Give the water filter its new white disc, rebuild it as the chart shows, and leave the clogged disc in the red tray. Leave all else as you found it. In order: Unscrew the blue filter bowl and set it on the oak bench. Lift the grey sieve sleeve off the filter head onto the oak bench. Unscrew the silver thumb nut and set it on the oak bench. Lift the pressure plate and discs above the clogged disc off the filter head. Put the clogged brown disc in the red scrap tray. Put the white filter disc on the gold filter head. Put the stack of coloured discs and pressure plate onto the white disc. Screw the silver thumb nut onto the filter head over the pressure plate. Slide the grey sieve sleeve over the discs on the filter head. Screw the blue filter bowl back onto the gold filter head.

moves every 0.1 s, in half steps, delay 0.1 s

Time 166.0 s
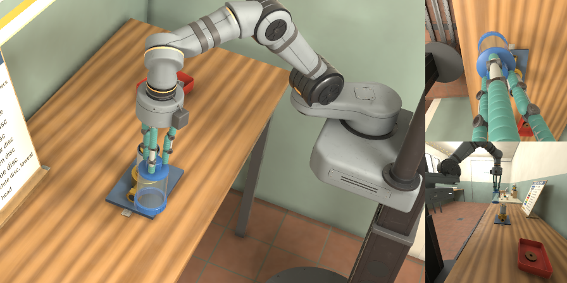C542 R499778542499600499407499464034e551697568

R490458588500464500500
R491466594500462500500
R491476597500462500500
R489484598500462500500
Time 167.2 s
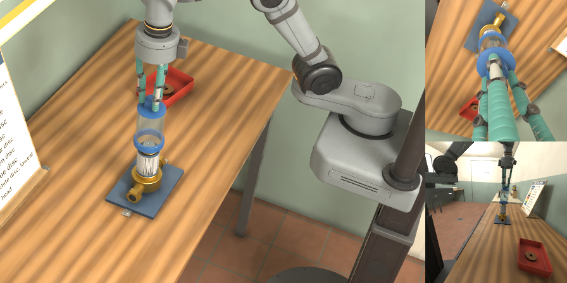C542 R495771583500600500437500423034e553693593

R501500501
R500504503
R501518501
R501532501
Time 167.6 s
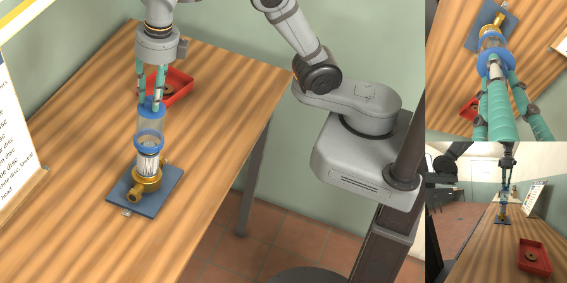C542 R495771584500600500437500423034e553693593

R500538500
R500540500
R501550499
R500560500
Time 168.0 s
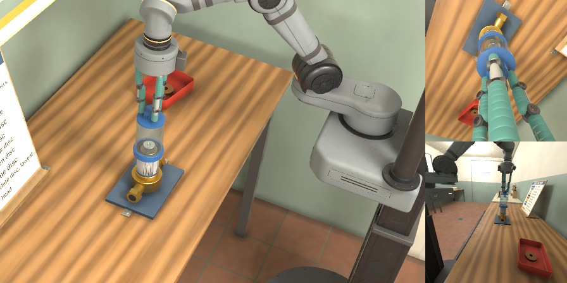C542 R495780584500600500437500423034e552694594

R500562500
R500556500
R501540501
R501524501
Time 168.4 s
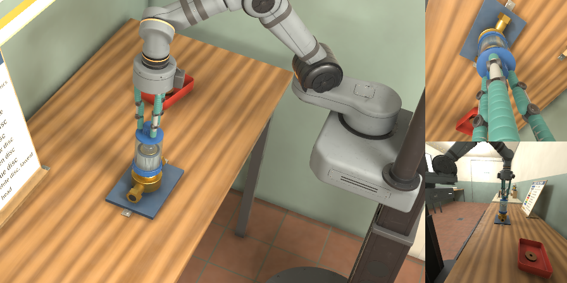C542 R495793584500600500436500423034e549697594

hold
R500502500
hold
hold
R500500500500546500500
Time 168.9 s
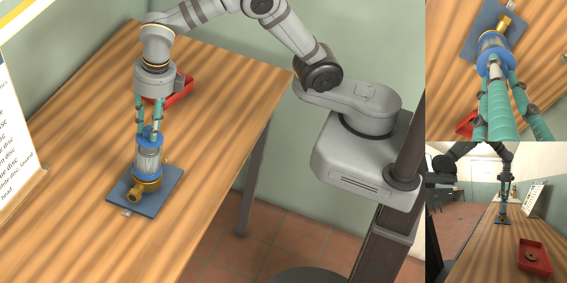C542 R495795583500600500437500423034e548697594

R500500500500594500500
R500500500500614500500
R500500500500614500500
R500500500500614500500
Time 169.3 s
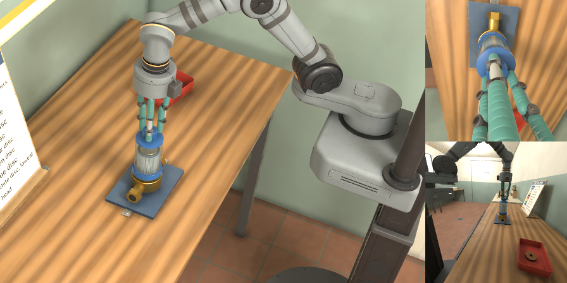C542 R495795583500600500405500467034e548697593

R500500500500614500500
R500500500500614500500
R500500500500614500500
R500500500500612500500
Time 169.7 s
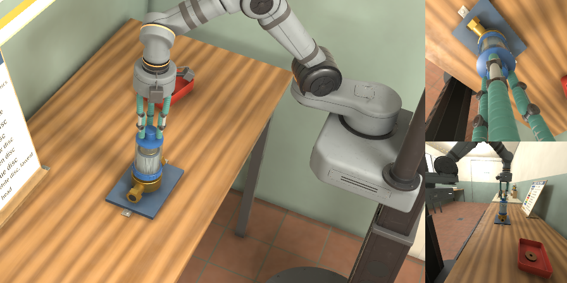C542 R495795583500600500413500550034e548696591

R500500500500614500500
R500500500499614499500
R500500500499612499500
R500500500499614499500
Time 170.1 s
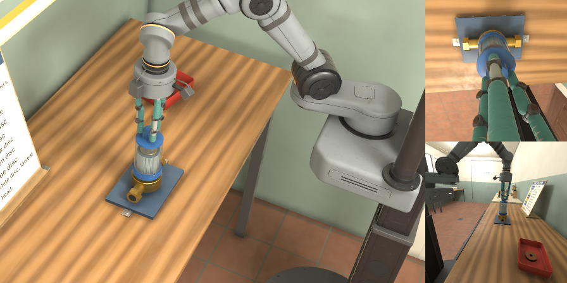C542 R495796583500600500480500598034e548696590

R500500500499614499500
R500500500499612499500
R500500500499614499500
R500500500499614499500
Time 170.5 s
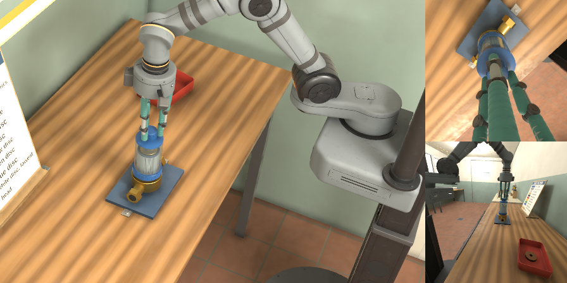C542 R495796583500600500560500580034e548695588

R500500500499614499500
R500500500499612499500
R500500500499612499500
R499500499500614497500
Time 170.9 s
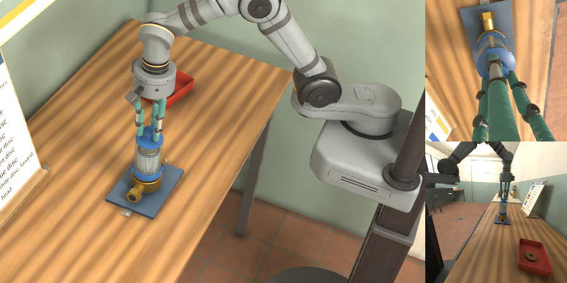C542 R495796583500600500600500508034e548695586

R499500499500614497500
R500500500499612499500
R500500500500612500500
R499500499500614497500
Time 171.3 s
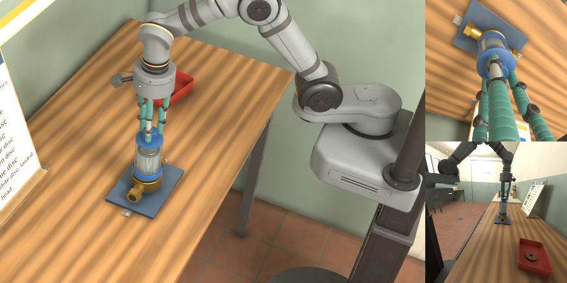C542 R495796584500600499572500431034e548695583

R499500499500608497500
R499500499500568500500
R499500499500524500500
hold
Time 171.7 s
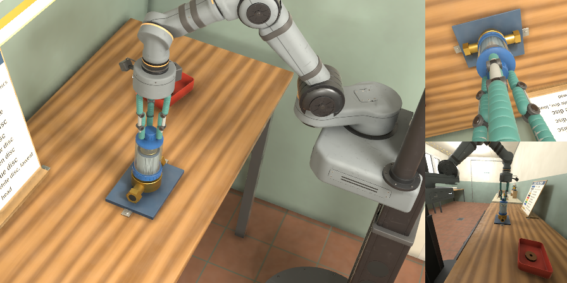C542 R495796584500600499508499400034e548696582

hold
R499500499501496501512
R499500499501486501500
R499500499500448500500
